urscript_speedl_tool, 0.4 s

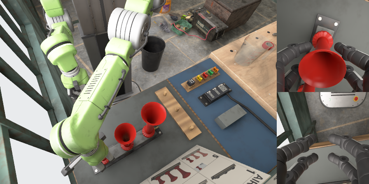R -222 594 340, 0 100 0, 93 0 36, 17, tips 18 -17 146, 18 17 146, -18 16 146, -18 -16 146. L -121 584 88, 0 100 0, -73 0 68, 35, tips 18 25 146, 18 -26 146, -18 -26 146, -18 25 146. Base. Camera 715, 2 86 50, 100 -3 0

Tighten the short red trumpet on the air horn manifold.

speedl(in_tool([0.000, 0.000, 0.000, 0.00, 0.00, 0.00]), a=5) # right
rq_move(220) # right
set_thumb([0.000, 0.000, 0.000]) # right
set_index([0.000, 0.000, 0.000]) # right
set_middle([0.000, 0.000, 0.000]) # right
set_ring([0.000, 0.000, 0.000]) # right
speedl(in_tool([-0.002, -0.001, -0.001, 0.00, 0.00, 0.00]), a=5) # left
rq_move(181) # left
set_thumb([0.000, 0.000, 0.000]) # left
set_index([0.000, 0.004, 0.002]) # left
set_middle([0.000, 0.003, 0.002]) # left
set_ring([0.000, 0.000, 0.000]) # left
set_base([0.000, 0.000, 0.000])
